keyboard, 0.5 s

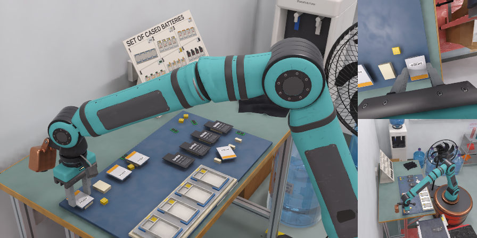R -268 827 927, 0 100 -1, -56 -1 -83, 45. Camera 863, 0 53 85, 100 0 0

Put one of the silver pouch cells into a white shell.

> d32 r28 s16 x4
